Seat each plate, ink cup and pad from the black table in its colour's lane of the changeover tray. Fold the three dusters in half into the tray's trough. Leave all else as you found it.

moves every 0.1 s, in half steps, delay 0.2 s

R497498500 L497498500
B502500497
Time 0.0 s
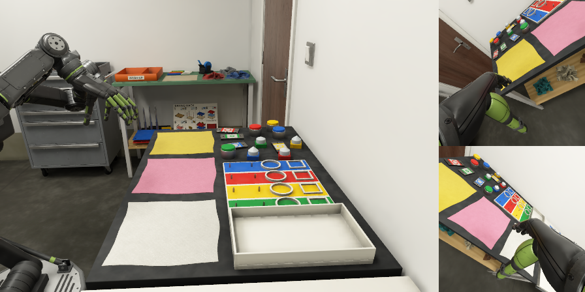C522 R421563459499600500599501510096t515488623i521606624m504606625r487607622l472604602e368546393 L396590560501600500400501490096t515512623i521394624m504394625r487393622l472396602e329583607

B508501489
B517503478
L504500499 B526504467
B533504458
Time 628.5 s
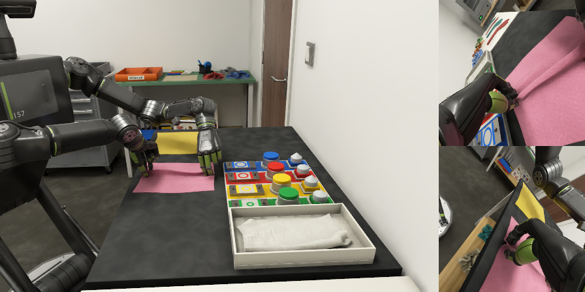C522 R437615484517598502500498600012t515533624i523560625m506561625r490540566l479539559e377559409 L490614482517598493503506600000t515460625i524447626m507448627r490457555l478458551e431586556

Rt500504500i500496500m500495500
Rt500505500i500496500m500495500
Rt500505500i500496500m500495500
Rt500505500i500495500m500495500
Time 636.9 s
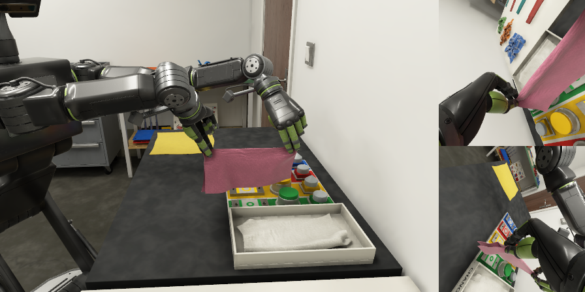C522 R492573428542591504489501599000t515539626i525550626m508552627r490543556l478542551e404535399 L546572434543590505488500599000t515460625i524447625m507448627r490457555l478458551e459540489

hold
R492498503 L491498504
R492498503 L492498506 B501499500
R491498504 L491498509 B503499500
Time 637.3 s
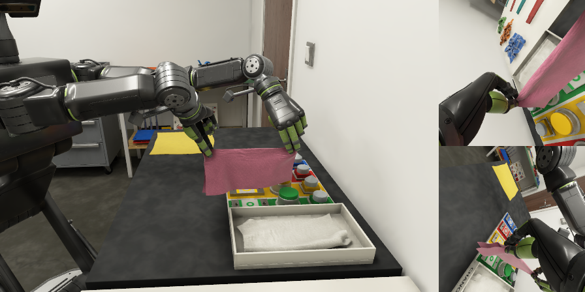C522 R492573428542591504489501599000t515539626i525550626m508552627r490543556l478542551e404535399 L546572434543590505488500599000t515460625i524447625m507448627r490457555l478458551e459540489

R489498505 L490496507 B504498499
R490498507 L490500510 B505498499
R488498511 L488498514 B505497499
R488498514 L487496516 B506497499
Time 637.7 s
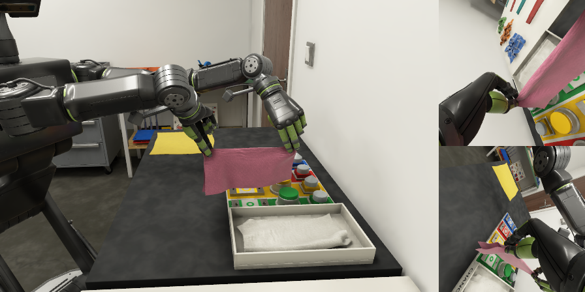C522 R492573428542591504489501599000t515539626i525550626m508552627r490543556l478542551e404536397 L546572434544590505489500599000t515460625i524447625m507448627r490457555l478458551e461543491

R487498516 L487496519 B507497499
R486496518 L487498519 B509496499
R487498519 L488500521500498500500 B509495499
R486498518500498500500 L485498520 B510495499
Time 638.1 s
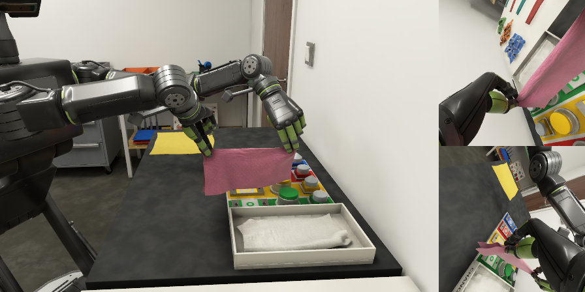C522 R492573428542591504490501599000t515539626i525550626m508552627r490543556l478542551e404536389 L545572434544590505489500599000t515460625i524447625m507448627r490457555l478458551e465550494

R482498520 L485496523 B511495498
R483496527 L485496528 B511495498
R483496527 L484498529 B512494499
R483496527 L482498530 B513494499
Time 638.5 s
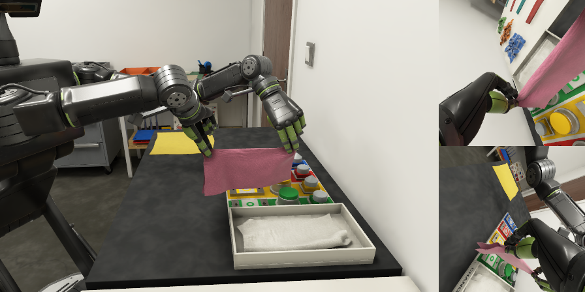C522 R492573428542591504489501599000t515539626i525550626m508552627r490543556l478542551e406536383 L546572434544590505489500599000t515460625i524447625m507448627r490457555l478458551e468555496

R481498526 L483498527500498500500 B513494498
R481498528502498499500 L482498530 B514493498
R480496531 L482496533 B514493498
R479498529 L482498533 B514493498
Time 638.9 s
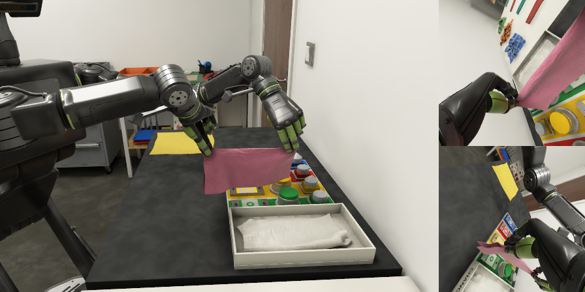C522 R492573428542591504490501599000t515539626i525550626m508552627r490543556l478542551e408536375 L545572434544590505488500599000t515460625i524447625m507448627r490457555l478458551e472560498

R480498531 L482496533 B515493498
R479496532 L482496533 B515493498
R479496532500498500500 L482498533500498500500 B515493498
R480498531 L481498536 B516492498
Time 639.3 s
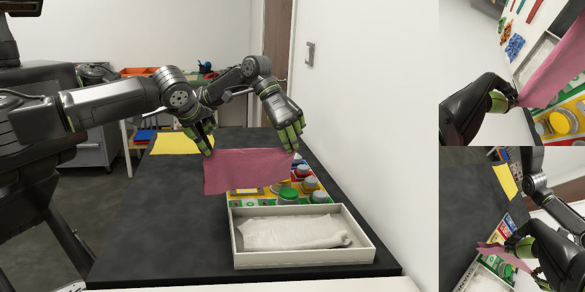C522 R492573428542591504489500599000t515539626i525550626m508552627r490543556l478542551e411535368 L545572434544590505489500599000t515460625i524447625m507448627r490457555l478458551e475563499

R480498534 L481496536 B516492498
R480498531 L482498533 B515493498
R479496532 L480496534 B515493497
R478496535500498500500 L481496536 B515493498
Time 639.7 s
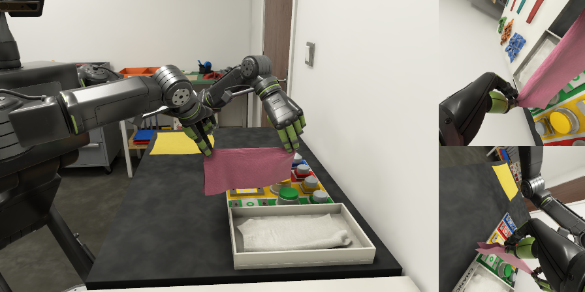C522 R492573428542591504489501599000t515539626i525550626m508552627r490543556l478542551e415534362 L546572434544590505488500599000t515460625i524447625m507448627r490457555l478458551e478566500

R480498531 L483498532500498500500 B515493498
R481498528 L483498532 B514493498
R481496528 L482498530 B514493498
R481496528 L482496530 B514493498
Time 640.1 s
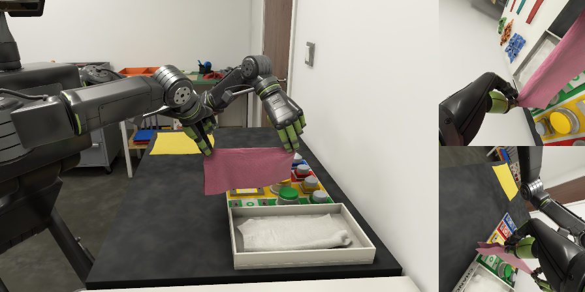C522 R492573428542591504489501599000t515539626i525550626m508552627r490543556l478542551e418533356 L546572434544590505488500599000t515460625i524447625m507448627r490457555l478458551e480568500

R481498528500498500500 L484496529 B513494498
R484498526 L485498528 B512494498
R484498526 L485498528 B512494499
R483496524 L486496525500498500500 B511495499
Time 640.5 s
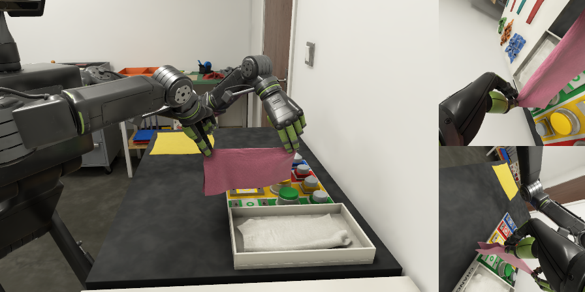C522 R492573428542591504489501599000t515539626i525550626m508552627r490543556l478542551e421532353 L546572434544590505489500599000t515460625i524447625m507448627r490457555l478458551e481568501

R485496520 L486498522 B510495498
R487498519 L488498521 B510495498
R486498518 L487496519 B509496499
R488498514 L489496515 B508497499
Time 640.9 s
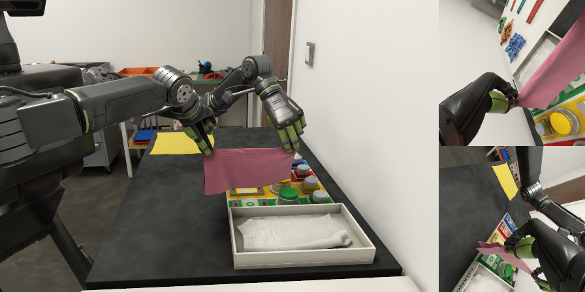C522 R492573428542591504490501599000t515539626i525550626m508552627r490543556l478542551e424530349 L546572434544590505488500599000t515460625i524447625m507448627r490457555l478458551e482569501

R489496515502498499500 L492498516 B507497499
R490496514 L492498513 B506497499
R491498509500500500500 L493496510 B505497500
R492498506 L491496509 B504498500
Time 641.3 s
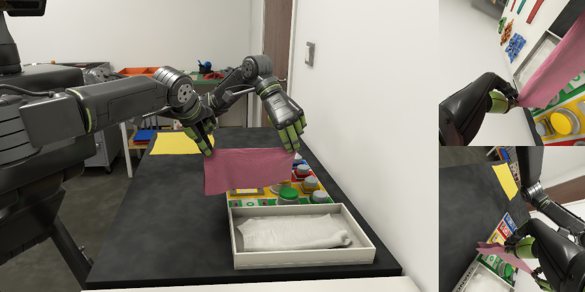C522 R492573428542591504489500599000t515539626i525550626m508552627r490543556l478542551e426530347 L546572434544590505489500599000t515460625i524447625m507448627r490457555l478458551e483569501

R492498506 L495498506 B503499500
L496498505
hold
hold
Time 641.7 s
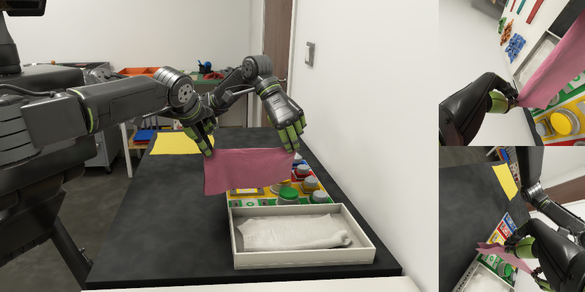C522 R492573428542591504489501599000t515539626i525550626m508552627r490543556l478542551e427529346 L546572434544590505489500599000t515460625i524447625m507448627r490457555l478458551e483569502

hold
hold
hold
hold
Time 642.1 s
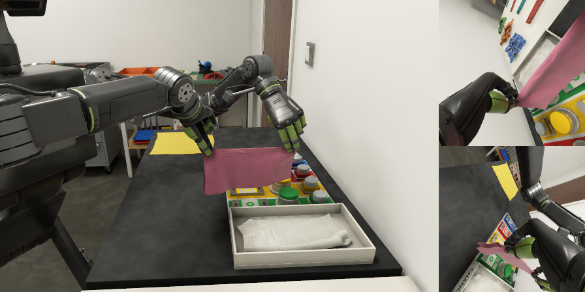C522 R492573428542591504489501599000t515539626i525550626m508552627r490543556l478542551e427529346 L546572434544590505489500599000t515460625i524447625m507448627r490457555l478458551e483569502

hold
hold
hold
hold
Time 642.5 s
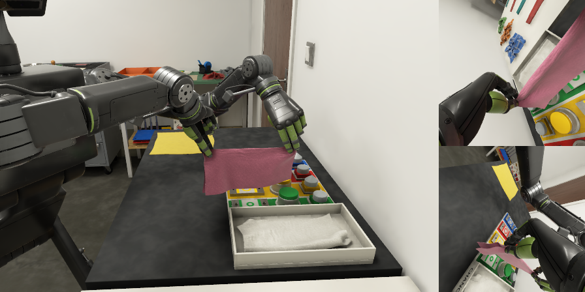C522 R492573428542591504489501599000t515539626i525550626m508552627r490543556l478542551e427530346 L546572434544590505489500599000t515460625i524447625m507448627r490457555l478458551e483569502

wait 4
R506498501 L504498499
R515498504500502497500 L514498500500502500500
R523498505 L524498500
R528500505499502496500 L530498501500504500500
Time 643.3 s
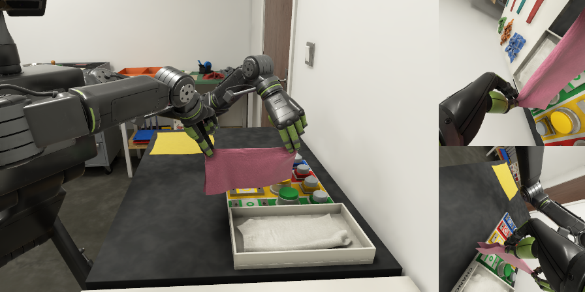C522 R494573429542590504490500599000t515539626i525550626m508552627r490543556l478542551e428530348 L547572434544590505489500599000t515460625i524447625m507448627r490457555l478458551e483568501

R531500505501504494500 L534498500500504500500
R533498506501504494500 L534498500500504500500
R535498507501504494500 L534498500500504500500
R532498507 L534498500
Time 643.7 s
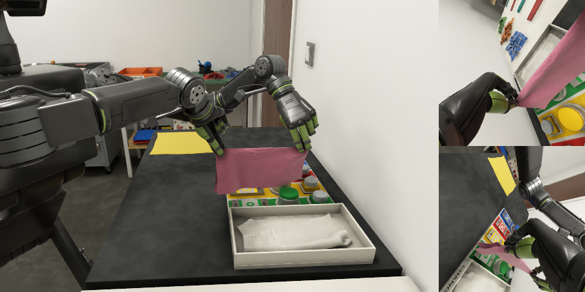C522 R500574430545589503492500600000t515539626i525550626m508552627r490543556l478542551e429531351 L554573435543590504492500600000t515460625i524447625m507448627r490457555l478458551e485567498

R532500507499504496500 L534498500500502500500
R533500506500504493500 L534498500500504500500
R532500504 L530500498500504500500
R528502502501502494500 L527504496500502500500
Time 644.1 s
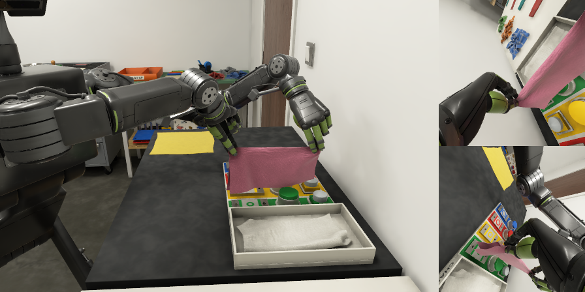C522 R510574432548588502495500600000t515539626i525550626m508552627r490543556l478542551e432533360 L564573435543590502495500600000t515460625i524447625m507448627r490457555l478458551e489564490

R518510497 L516512488500502500500
R508520487500502497500 L507520483501502502500
R502524479500502500500 L499526478501500502500
R497526475 L498526477
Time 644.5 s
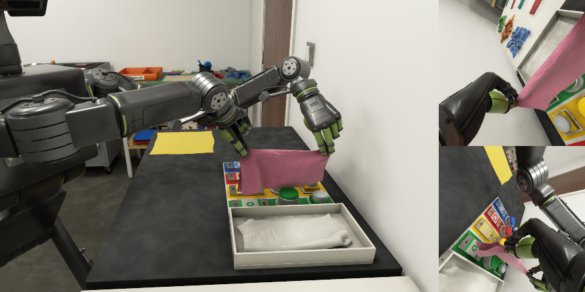C522 R515577431550587502496500600000t515539626i525550626m508552627r490543556l478542551e433536363 L568576433541591502496500600000t515460625i524447625m507448627r490457555l478458551e490563486

R496526473500500503500 L497526475
R497526472 L496524473
R497524472501500504500 L497522472500500500500
R496522471503500505500 L496520471503500500500
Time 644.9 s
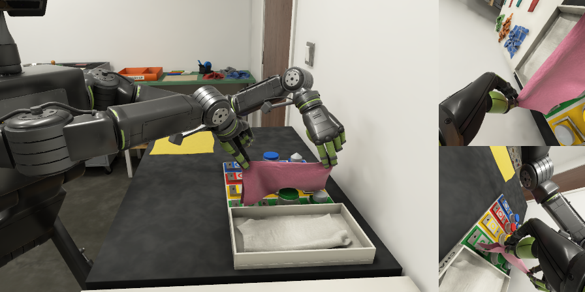C522 R515583426549587502496500600000t515539626i525550626m508552627r490543556l478542551e432540360 L569582427541591502496500600000t515460625i524447625m507448627r490457555l478458551e490566483

R498516467507500503500 L496518466507500500500
R498516462510500503500 L497514465510500500500
R498514462511500505500 L498512462510500500500
R498514462511500505500 L496512463509500499500
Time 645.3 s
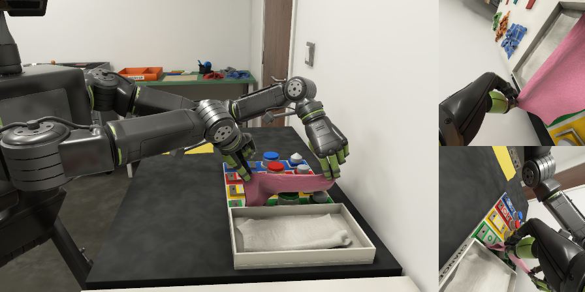C522 R516587420546589505496497600000t515539626i525550626m508552627r490543556l478542551e432543357 L569587422540591505496496600000t515460625i524447625m507448627r490457555l478458551e490567479

R497514465510500503500 L497514465510500497500
R496514463510500500500 L497512465510500497500
R496514463510500500500 L496512463509500499500
R496514463510500500500 L494512465509500499500
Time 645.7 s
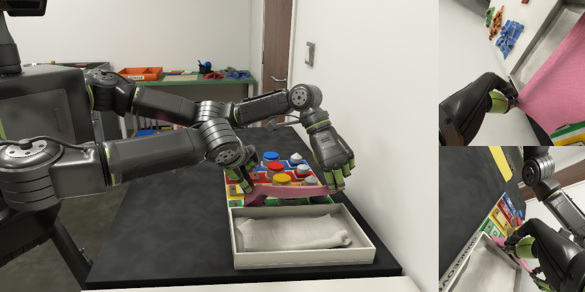C522 R516592411543589513496488599000t515539626i525550626m508552627r490543556l478542551e430550352 L569591413541590513496487599000t515460625i524447625m507448627r490457555l478458551e492565469

R497512468507500500500 L497512468509500499500
R498512470507500500500e495506493 L497512472508502497500
R498508477 L497506478506502498500
R496506483504500499500 L496504483504500499500
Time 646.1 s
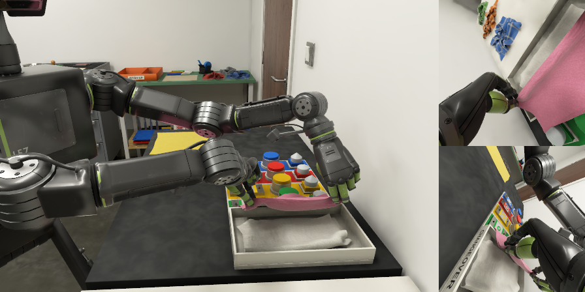C522 R516595404543588519496481598000t515539626i525550626m508552627r490543556l478542551e428553349 L570594406541589519496481598000t515460625i524447625m507448627r490457555l478458551e492563462

R494502492
L496498498
hold
hold
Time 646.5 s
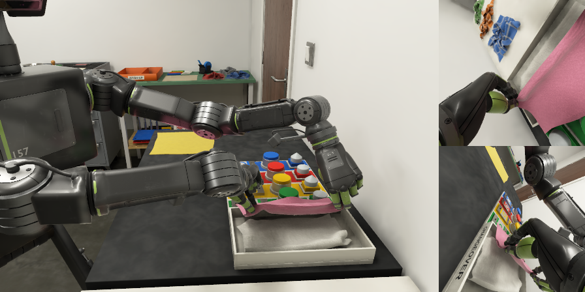C522 R516596402543588521496479598000t515539626i525550626m508552627r490543556l478542551e428554348 L570595404541589521496479598000t515460625i524447625m507448627r490457555l478458551e492563459

hold
R496498498 L496498498
R495502493503500500500 L495502493502500499500
R496504491 L496504491504500499500
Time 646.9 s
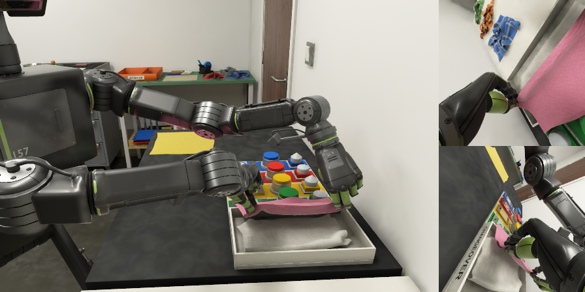C522 R516596402543588520496479598000t515539626i525550626m508552627r490543556l478542551e428554348 L570595404541589520496479598000t515460625i524447625m507448627r490457555l478458551e492563459

R497504490504500499500 L496502491504500499500
R496504491504500499500 L496502491503500498500
R495506489503500500500 L496504491503500498500
R496504491503500500500 L496504491504502499500
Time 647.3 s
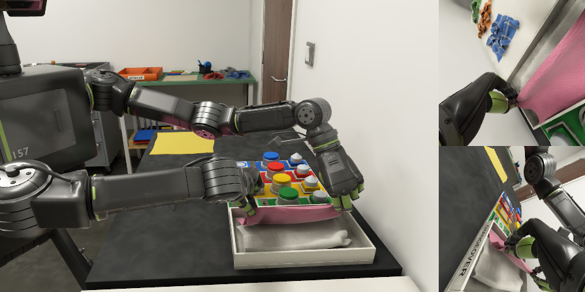C522 R516598400543587523496476597000t515539626i525550626m508552627r490543556l478542551e427556347 L570596402542588523496477597000t515460625i524447625m507448627r490457555l478458551e492562457

R496504491504500499500 L496502491504502499500
R496504491504500499500 L496504491504500499500
R496504491504500499500 L496504491503500498500
R496504491 L496504491503500498500
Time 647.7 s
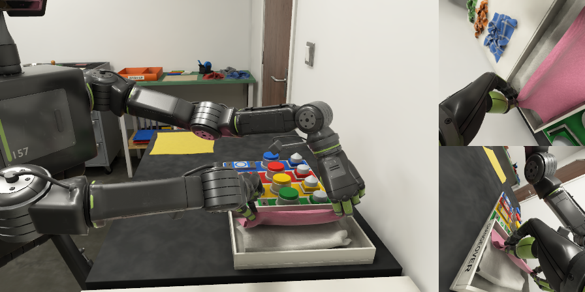C522 R516599398543587526496473596000t515539626i525550626m508552627r490543556l478542551e427557347 L570598400542587525497474596000t515460625i524447625m507448627r490457555l478458551e491561454

R496506491503500500500 L494504492504500499500
R494504492504500499500 L496502491504500499500
R494504492504500499500 L496504491503500498500
R495504489503500500500 L496504491503500498500
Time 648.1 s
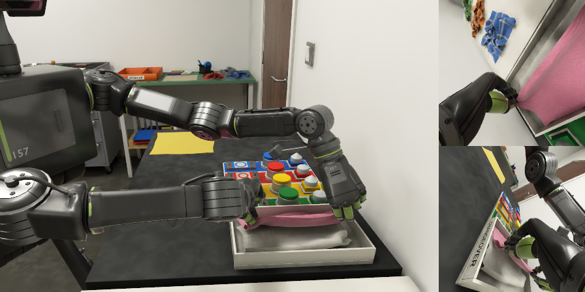C522 R516601396542586528496471596000t515539626i525550626m508552627r490543556l478542551e427558347 L570599398543586528496471596000t515460625i524447625m507448627r490457555l478458551e491561452

R496504491503500500500 L495504493503500498500
R496504491504500499500 L496502491503502498500
R496504491504500499500 L496502491504502499500
R496504491504500499500e502498506 L496502491504500499500
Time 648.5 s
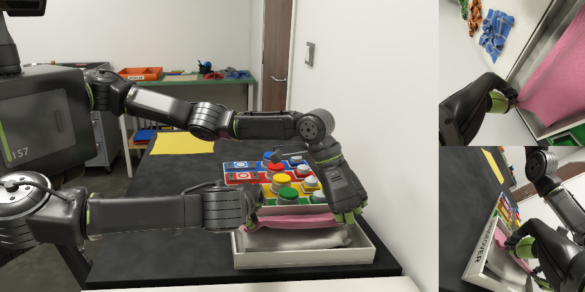C522 R516602394542585531496468595000t515539626i525550626m508552627r490543556l478542551e426560347 L570601396544585530496468595000t515460625i524447625m507448627r490457555l478458551e490560448

R496504491504502499500e502498503 L494502492505500497500
R495504489503502498500 L494504492505500497500
R496506491503500498500 L496504491505502497500
R496506491503500498500 L496504491
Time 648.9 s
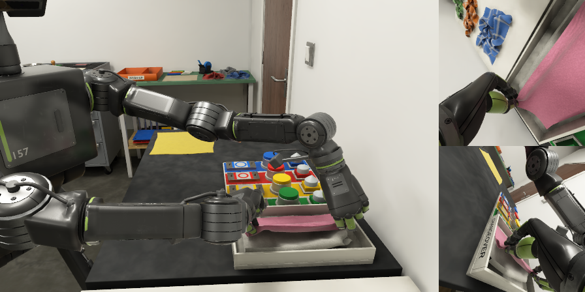C522 R516604392543584533497465594000t515539626i525550626m508552627r490543556l478542551e426560347 L570602394545583533496465594000t515460625i524447625m507448627r490457555l478458551e490559445

R494504492506500498500 L494502492503502498500
R496504491 L495502493505500497500
R496504491503502498500 L496502491505500497500
R494504492503502498500 L495504489505502497500
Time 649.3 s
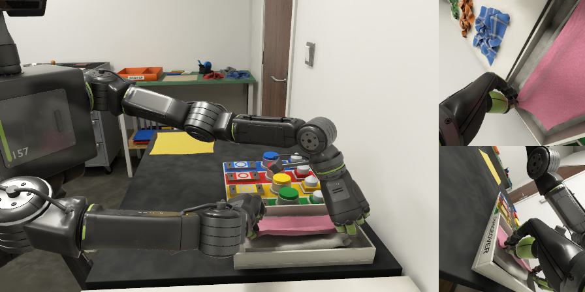C522 R517606390544582536496462592000t515539626i525550626m508552627r490543556l478542551e426562348 L570604392547581535496462592000t515460625i524447625m507448627r490457555l478458551e489558442

R493506490504502499500 L494504492505502497500
R494506492504500499500 L494504492
R495506493503500498500 L495504493503500498500
R495506493503500498500 L494502495503500498500
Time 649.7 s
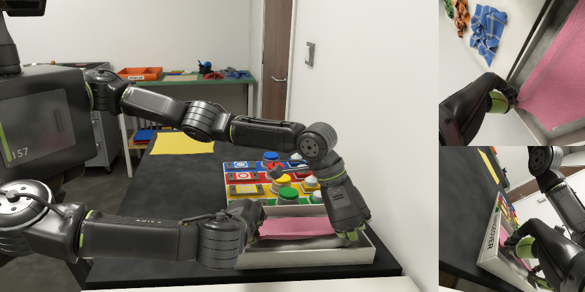C522 R516607388545581538497459591000t515539626i525550626m508552627r490543556l478542551e426564348 L570605390549579537497459591000t515460625i524447625m507448627r490457555l478458551e488556438

R494504492503502498500 L493502493503502498500
R494504492503502498500 L494504492503502498500
R493504493
R493500497 L492498499502500499500
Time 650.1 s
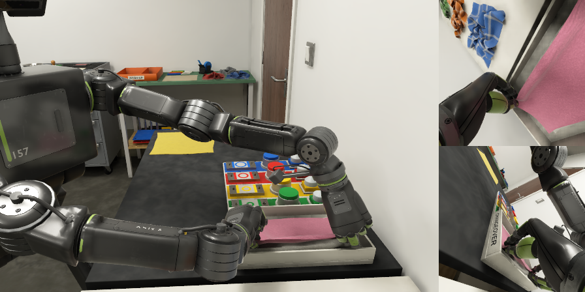C522 R517609386547579539497457590000t515539626i525550626m508552627r490543556l478542551e426565349 L570607388550577539497457590000t515460625i524447625m507448627r490457555l478458551e486554433

hold
Lt501488496
Lt500489497i499504499m499507497
Lt500492497i499502499m499505497r500501501l500500501
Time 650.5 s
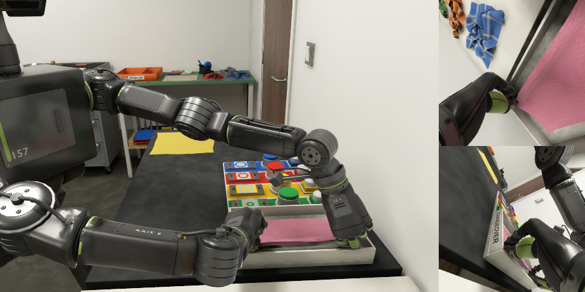C522 R517609386547579539497457590000t515539626i525550626m508552627r490543556l478542551e426565350 L570607388550577539497456590000t515460626i524447626m506448627r490457555l478458551e485553431

Lr500501503l501501502
hold
Lr500501503l501501502
Lm500505498
Ll500500501
R493496500
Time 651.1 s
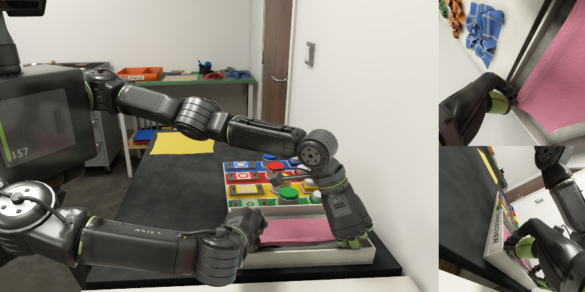C522 R517609386547579539497457590000t515539626i525550626m508552627r490543556l478542551e426565350 L570607388550577539497456590000t515460625i524447625m506448626r490458559l479460554e485553431

Lr500500501
R493496500
hold
hold
hold
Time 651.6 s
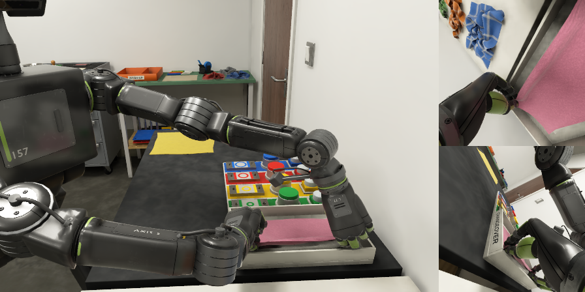C522 R516609386547579539497457590000t515539626i525550626m508552627r490543556l478542551e425565349 L570607388550577539497456590000t515461625i524447625m506448626r490458560l478460554e485553431

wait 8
R495496503 L493494505
R495494506t501512496i498497499m498495497r500499501l500500501 L494494509t500495498i499500500m500502498r500500501l500500501
R495494506t500500498i500509501m499504498r500500504l501498503 L494494512t500503499i500494500m500494499r500500502l500500502
R493494505502500499500t500491498i500513501m499512498r500499506l501497506 L493492510t500510499i500488500m500488499r499499503l500500503
R495494506t500489499i500513500m500514499r500498508l501498506 L494492509t500512500i500488500m500487499r499499503l500500502
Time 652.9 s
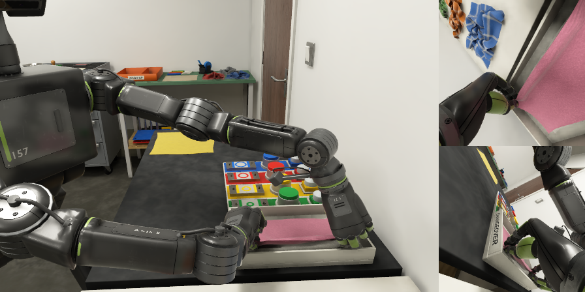C522 R516609387547579540497457590000t515539626i524550626m507552627r490543556l478542551e425565348 L570607389550577540497456590000t515461625i524447625m507448626r490458560l478460554e486554433

R495492506t500489500i500512499 L493492507i500492500r500500502l500500502
R492490503t500495500i500506499m500504500l500500503 L491490504t500504500
R490488497i500502499r500500502 L490488500m500496501r500501501
R488482494r500500501 L488484496r500501501l501500501
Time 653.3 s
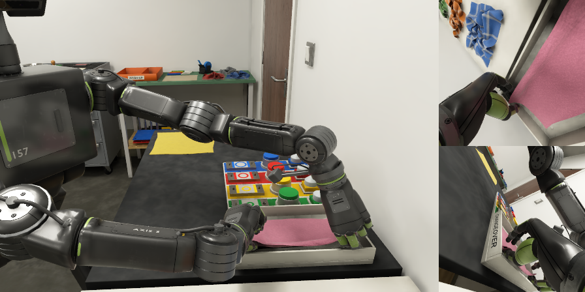C522 R516608388547579540497456590021t515529625i524565626m507566625r490540565l479539558e424566347 L570605391550577540497456590021t515472624i523435625m507436625r490458564l478460558e488557438

R484478492e493486473 L484480494m500500501
R481478491e492486471 L481478491m500501500r500501501l500501501
R482476488 L480476490r500501501l500501501
R482472488 L479472488
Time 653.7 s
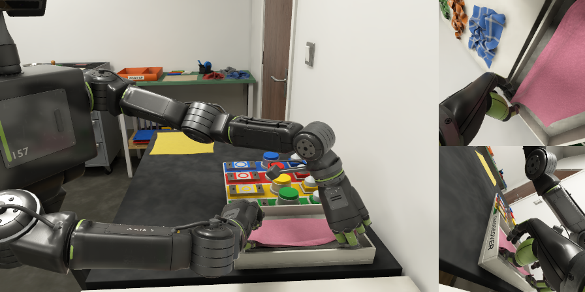C522 R514605387547579540497456590022t515528624i524565625m507566625r490540566l479539559e422564340 L568602389550577540497456590023t515472624i523435625m507433626r490459565l479460559e488558439

R480470490498500501500 L479470491498498501500
R479466508491498501500 L479468508491498504500
R479464525483498504500 L479468525483498507500
R478464535479498505500 L479466537480496509500
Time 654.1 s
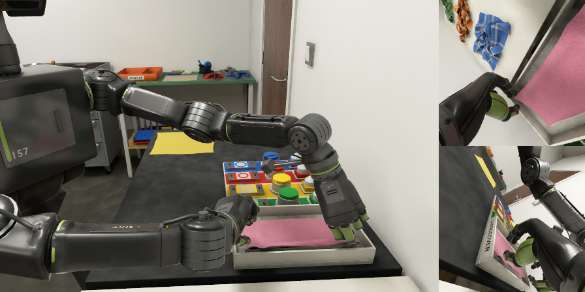C522 R511599384546580539497458591022t515528624i524565625m507565625r490540566l479539559e419560334 L564597387549578539496457590022t515472624i523435625m507434625r490460566l478461559e489559443

R478462535481498504500e501462492 L479466537478496511500
R477464533481498504500 L480468534481496511500
R479464532481498504500 L479468532481496511500
R479464532479498505500 L479466532480498509500
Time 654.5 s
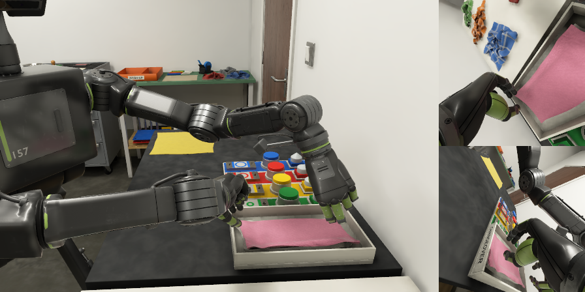C522 R507592391544586527496471596022t515528624i524565625m507565625r490540566l479539559e419551331 L560590394544586527497472596022t515472624i523435625m507434625r490460566l478461559e491564456

R479466532482498506500 L482468533481498508500e504506547
R485478520490498503500 L488478521489498505500
hold
hold
